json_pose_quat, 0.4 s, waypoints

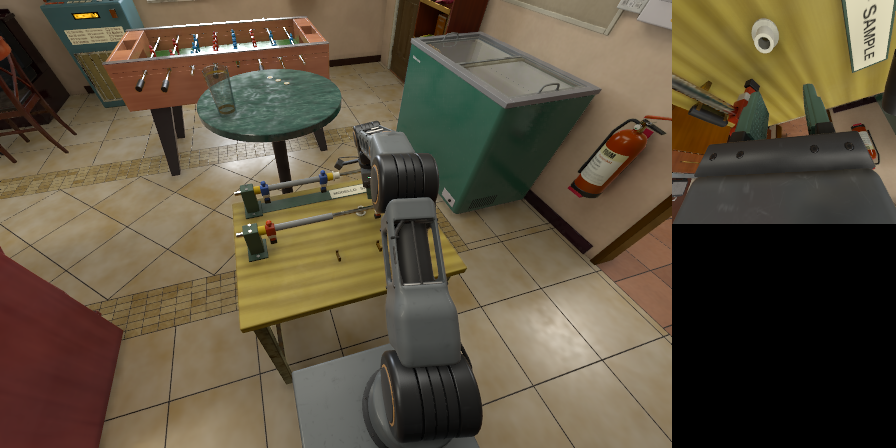R 626 -145 94, -9 -16 -98, 93 -36 -3, 45. Camera 15 146 692, 63 -17 -75, -26 -97 0
{"arm": {"position": [0.626, -0.145, 0.094], "rotation": [0.042, 0.821, 0.563, -0.083], "gripper": 0.045}}

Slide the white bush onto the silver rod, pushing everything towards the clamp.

{"arm": {"position": [0.620, -0.111, 0.064], "rotation": [0.131, 0.835, 0.485, -0.224]}}
